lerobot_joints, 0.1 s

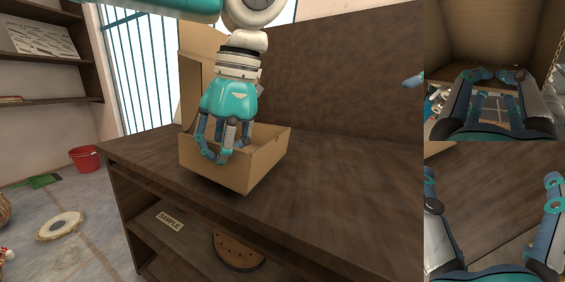R joints 52 122 -54 130 -73 47 -38, 380 -433 164, 41 15 -90, -35 -88 -31, 126, tips 0 -94 109, 86 0 115, 0 86 115, -95 0 110. L joints 101 15 -81 87 -91 90 3, 412 -39 86, 12 14 -98, 3 -99 -14, 11, tips 0 12 122, 13 0 122, 0 -12 122, -12 0 122. Torso joints 333. Base. Head -5 21. Camera 171 -8 203, 93 -7 -35, -8 -100 0
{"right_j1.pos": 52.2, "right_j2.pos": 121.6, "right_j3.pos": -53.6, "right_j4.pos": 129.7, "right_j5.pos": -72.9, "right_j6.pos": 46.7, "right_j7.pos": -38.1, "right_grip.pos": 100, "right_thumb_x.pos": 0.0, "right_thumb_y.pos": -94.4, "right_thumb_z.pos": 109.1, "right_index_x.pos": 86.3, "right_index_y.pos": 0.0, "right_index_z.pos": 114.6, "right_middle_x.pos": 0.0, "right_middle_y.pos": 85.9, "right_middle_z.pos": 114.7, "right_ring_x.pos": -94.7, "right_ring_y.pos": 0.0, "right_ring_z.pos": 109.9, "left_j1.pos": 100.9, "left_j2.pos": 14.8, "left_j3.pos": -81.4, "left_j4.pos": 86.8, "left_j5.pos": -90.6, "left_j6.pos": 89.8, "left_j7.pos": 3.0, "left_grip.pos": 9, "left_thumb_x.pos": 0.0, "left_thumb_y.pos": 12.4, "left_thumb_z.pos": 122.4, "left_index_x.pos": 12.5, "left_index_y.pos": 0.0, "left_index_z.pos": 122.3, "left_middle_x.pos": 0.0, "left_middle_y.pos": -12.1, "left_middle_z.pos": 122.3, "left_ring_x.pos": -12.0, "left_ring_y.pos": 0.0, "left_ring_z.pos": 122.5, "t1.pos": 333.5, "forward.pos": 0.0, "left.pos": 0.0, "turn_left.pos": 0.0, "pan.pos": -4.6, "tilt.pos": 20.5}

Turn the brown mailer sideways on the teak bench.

{"right_j1.pos": 52.3, "right_j2.pos": 121.6, "right_j3.pos": -53.5, "right_j4.pos": 129.7, "right_j5.pos": -72.9, "right_j6.pos": 46.8, "right_j7.pos": -38.0, "right_grip.pos": 100, "right_thumb_x.pos": 0.0, "right_thumb_y.pos": -93.2, "right_thumb_z.pos": 108.7, "right_index_x.pos": 90.5, "right_index_y.pos": 0.0, "right_index_z.pos": 110.9, "right_middle_x.pos": 0.0, "right_middle_y.pos": 91.1, "right_middle_z.pos": 111.7, "right_ring_x.pos": -92.1, "right_ring_y.pos": 0.0, "right_ring_z.pos": 110.5, "left_j1.pos": 99.7, "left_j2.pos": 12.1, "left_j3.pos": -82.5, "left_j4.pos": 83.5, "left_j5.pos": -92.0, "left_j6.pos": 88.3, "left_j7.pos": 5.2, "left_grip.pos": 0, "left_thumb_x.pos": 0.0, "left_thumb_y.pos": -2.9, "left_thumb_z.pos": 113.3, "left_index_x.pos": -10.5, "left_index_y.pos": 5.0, "left_index_z.pos": 106.4, "left_middle_x.pos": 1.0, "left_middle_y.pos": 7.0, "left_middle_z.pos": 110.3, "left_ring_x.pos": 9.0, "left_ring_y.pos": 5.0, "left_ring_z.pos": 108.5, "t1.pos": 333.5, "forward.pos": -0.2, "left.pos": 0.0, "turn_left.pos": 0.0, "pan.pos": -4.6, "tilt.pos": 20.5}
